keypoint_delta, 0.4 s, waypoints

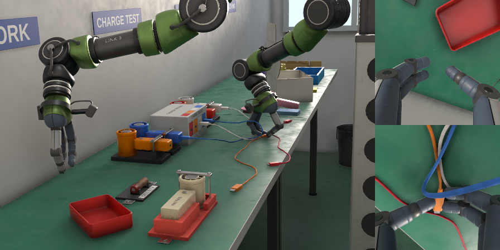R 239 463 1631, 2 100 -2, -69 3 73, 9, tips 0 -11 128, 12 17 129, -12 13 131. L -291 347 1087, 1 100 0, -1 0 -100, 24, tips 0 21 146, 12 -20 146, -12 -21 147. Base. Camera 1263, -1 24 97, 100 5 0

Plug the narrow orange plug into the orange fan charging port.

R502487498492500508505499495t500505497i500496500m500494497 L500500500501500495501500504t500499500i500500501m500500500 B500500500
